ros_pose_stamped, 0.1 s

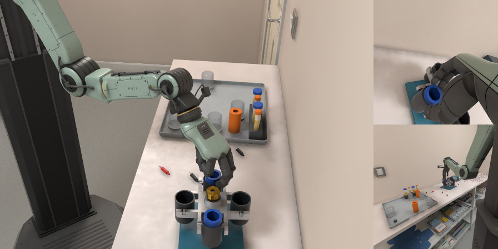R 674 267 139, 1 0 -100, 99 15 1, 51, tips 18 22 148, 31 91 150, 8 92 149, -13 50 71. Base. Camera 1317 -233 883, -68 44 -58, 54 84 0
pose: {position: {x: 0.6740, y: 0.2674, z: 0.1387}, orientation: {x: 0.652, y: 0.758, z: 0.005, w: 0.003}}
gripper: {position: 0.0508}
thumb: {thumb_x: 0.0184, thumb_y: 0.0216, thumb_z: 0.1480}
index: {index_x: 0.0311, index_y: 0.0908, index_z: 0.1499}
middle: {middle_x: 0.0078, middle_y: 0.0921, middle_z: 0.1490}
ring: {ring_x: -0.0132, ring_y: 0.0498, ring_z: 0.0710}
base: {forward: 0.0000, left: 0.0000, turn_left: 0.000}

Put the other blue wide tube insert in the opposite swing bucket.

pose: {position: {x: 0.6693, y: 0.2730, z: 0.1595}, orientation: {x: 0.652, y: 0.758, z: 0.005, w: 0.002}}
gripper: {position: 0.0584}
thumb: {thumb_x: 0.0194, thumb_y: 0.0186, thumb_z: 0.1490}
index: {index_x: 0.0311, index_y: 0.0938, index_z: 0.1499}
middle: {middle_x: 0.0077, middle_y: 0.0961, middle_z: 0.1500}
ring: {ring_x: -0.0132, ring_y: 0.0488, ring_z: 0.0780}
